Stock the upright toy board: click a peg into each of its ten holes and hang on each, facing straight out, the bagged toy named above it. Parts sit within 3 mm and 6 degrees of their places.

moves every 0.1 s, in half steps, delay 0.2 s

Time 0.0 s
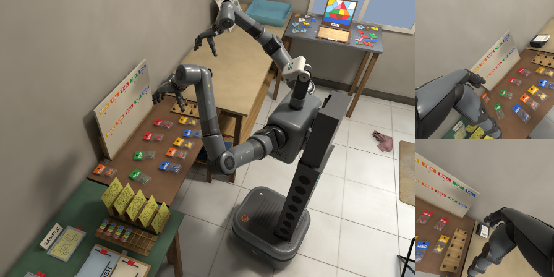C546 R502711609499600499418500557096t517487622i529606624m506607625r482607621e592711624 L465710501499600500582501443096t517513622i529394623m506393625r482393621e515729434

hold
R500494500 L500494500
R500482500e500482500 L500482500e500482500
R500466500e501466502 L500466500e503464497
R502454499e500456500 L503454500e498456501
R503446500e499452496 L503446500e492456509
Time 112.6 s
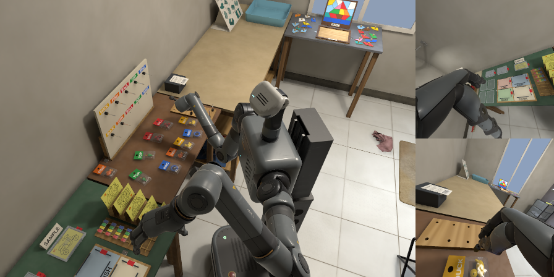C546 R478806606488591539568479570000t517539623i524553625m506554625r487552621e528799510 L470689341500600499599500513096t517513622i529394623m506393625r482393621e553707325

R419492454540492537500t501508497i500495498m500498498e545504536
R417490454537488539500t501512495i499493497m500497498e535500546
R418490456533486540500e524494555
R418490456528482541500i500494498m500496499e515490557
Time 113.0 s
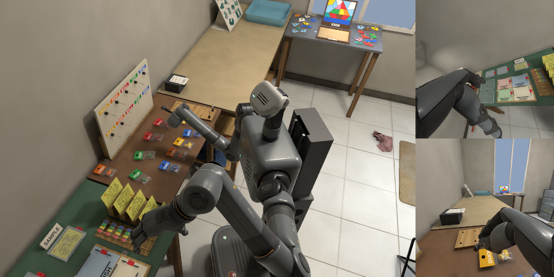C546 R460803597465568564571475566000t517542623i524550624m506553624r487549621e539801513 L471688342500600499599501513096t517513622i529394623m506393625r482393621e553707325

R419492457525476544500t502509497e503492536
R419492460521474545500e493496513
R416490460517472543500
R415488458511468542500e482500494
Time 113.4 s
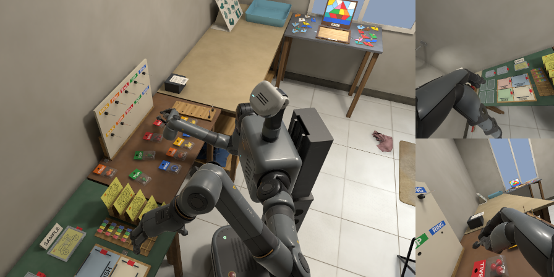C546 R441800588438539568568483571000t516544622i524550624m506552624r487548621e542799524 L470688342500600499599500513096t517513622i529394623m506393625r482393621e553707325

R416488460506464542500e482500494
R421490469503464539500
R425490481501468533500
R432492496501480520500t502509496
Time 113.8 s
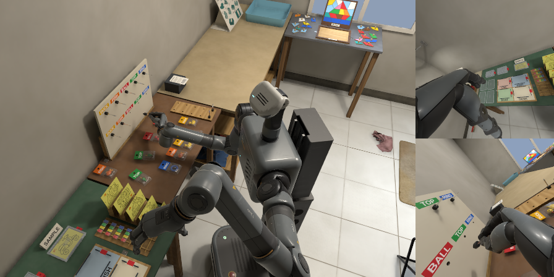C546 R422797578416510553552496585000t516544622i524550624m506552624r487548621e538799523 L470688341500600500599500513096t517513622i529394623m506393625r482393621e553707325

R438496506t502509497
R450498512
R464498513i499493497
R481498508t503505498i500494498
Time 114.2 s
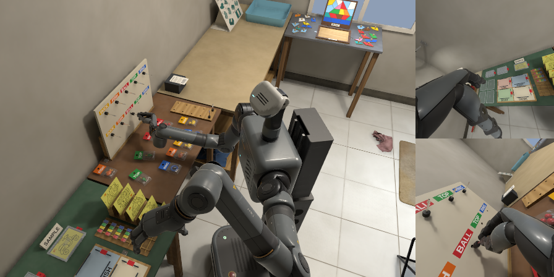C546 R407795577409499542542501591000t515545622i524550624m506551624r487548621e529797525 L470688342500600499599501513096t517513622i529394623m506393625r482393621e553707325

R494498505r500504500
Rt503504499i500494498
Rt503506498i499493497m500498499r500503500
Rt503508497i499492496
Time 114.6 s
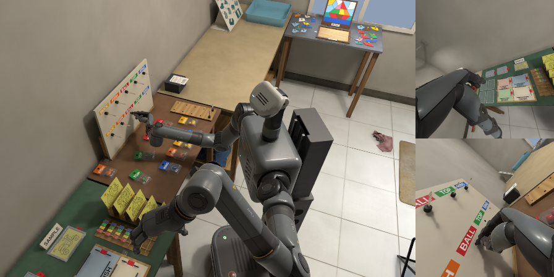C546 R403795579409499542542501591000t515545622i524551625m506551624r487550621e524795525 L470688342500600499599501513096t517513622i529394623m506393625r482393621e553707325

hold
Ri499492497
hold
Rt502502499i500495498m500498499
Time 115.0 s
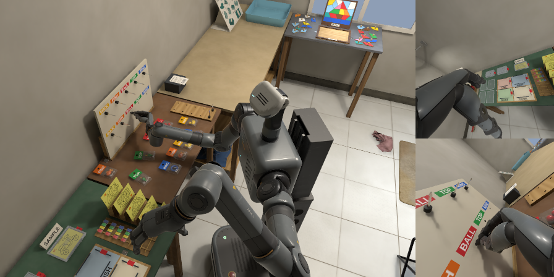C546 R403795579409499542542501591000t515546622i524552625m506551624r487551621e524795525 L470688341500600500599500513096t517513622i529394623m506393625r482393621e553707325

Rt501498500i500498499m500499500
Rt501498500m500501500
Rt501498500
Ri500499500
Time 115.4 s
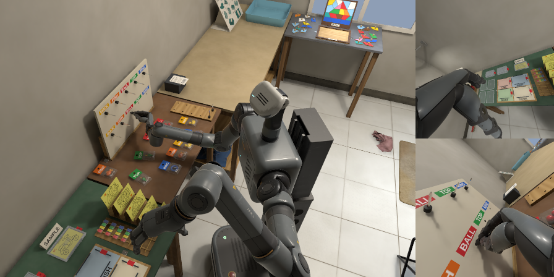C546 R403795579409499542542501591000t515544622i524552625m506551625r487551621e524795525 L470688341500600500599500513096t517513622i529394623m506393625r482393621e553707325

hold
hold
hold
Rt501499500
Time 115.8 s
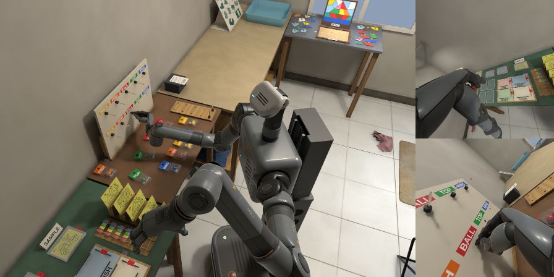C546 R403795579409499542542501591000t515543621i524552625m506552624r487551621e524795525 L470688342500600500599500513096t517513622i529394623m506393625r482393621e553707325

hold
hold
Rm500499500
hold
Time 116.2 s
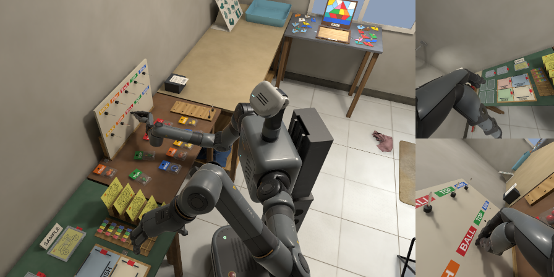C546 R403795579409499542542501591000t515542621i524552625m506552624r487551621e524795525 L470688342500600500599500513096t517513622i529394623m506393625r482393621e553707325

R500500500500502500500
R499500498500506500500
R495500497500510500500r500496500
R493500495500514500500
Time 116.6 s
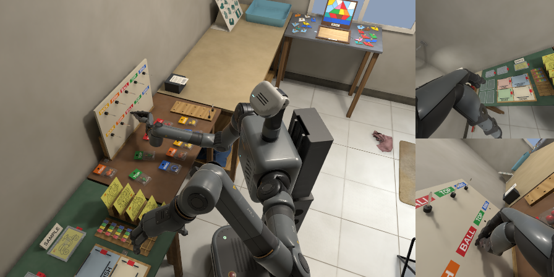C546 R403795579410499543543501590000t515542622i524552625m506552625r487551621e524795525 L470688342500600499599501513096t517513622i529394623m506393625r482393621e553707325

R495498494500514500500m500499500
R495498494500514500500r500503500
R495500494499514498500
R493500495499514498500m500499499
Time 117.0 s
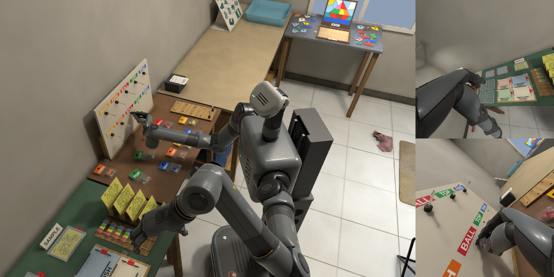C546 R403795578414500552552501586000t515542622i524552625m506552625r487548621e519794522 L470688341500600499599500513096t517513622i529394623m506393625r482393621e553707325

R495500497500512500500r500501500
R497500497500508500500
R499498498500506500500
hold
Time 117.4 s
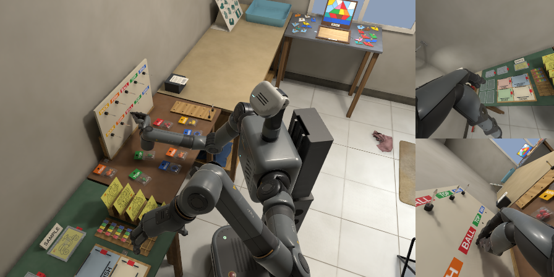C546 R402795577420500559559501580000t515541622i524552625m506552624r487552621e513792519 L470688341500600499599501513096t517513622i529394623m506393625r482393621e553707325

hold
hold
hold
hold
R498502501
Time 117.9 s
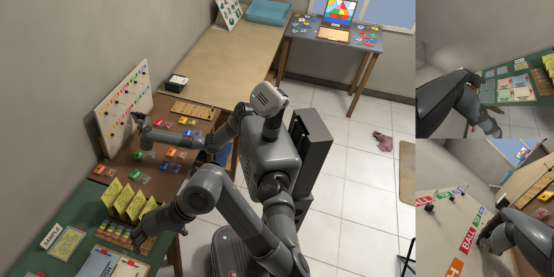C546 R401795577421500561561501579000t515541622i524552625m506551624r487552621e511791519 L470688341500600499599500513096t517513622i529394623m506393625r482393621e553707325

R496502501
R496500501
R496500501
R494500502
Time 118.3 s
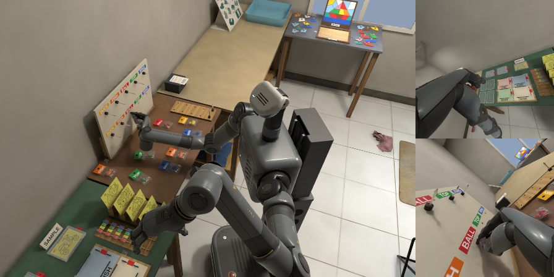C546 R401795577421500561561501579000t515541622i524552625m506551624r487552621e511791519 L470688341500600500599501513096t517513622i529394623m506393625r482393621e553707325

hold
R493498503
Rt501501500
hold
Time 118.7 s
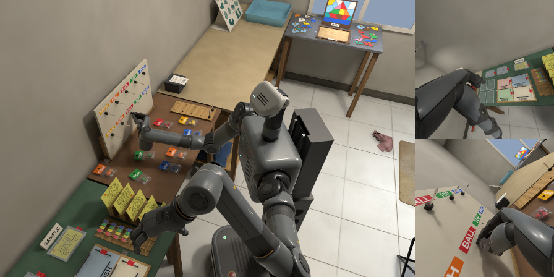C546 R401795578421500561561501579000t515541622i524552625m506551624r487552621e510790519 L471688341499600500599501513096t517513622i529394623m506393625r482393621e553707325

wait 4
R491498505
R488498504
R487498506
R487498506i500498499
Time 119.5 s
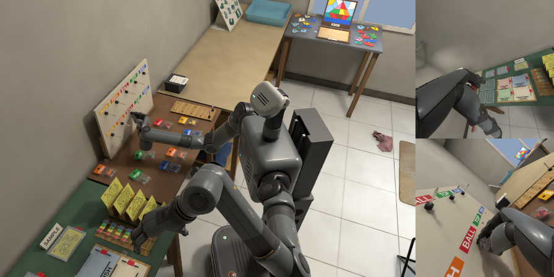C546 R401795578421500561561501579000t516542622i524552625m506551624r487552621e510790519 L471688341499600500599501513096t517513622i529394623m506393625r482393621e553707325

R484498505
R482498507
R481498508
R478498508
